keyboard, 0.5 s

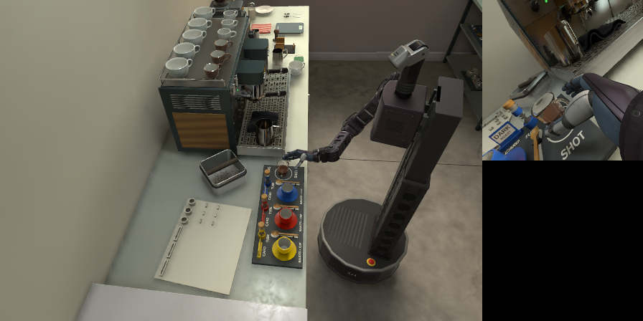R 142 1182 1038, -81 26 -52, -54 0 84, 76, tips 12 -5 105, 17 83 105, 4 84 106, -10 84 102, -24 84 88. Base. Camera 1208, -6 74 67, 100 8 0

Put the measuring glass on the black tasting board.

> d59 r45 w18 i5 q14 l7
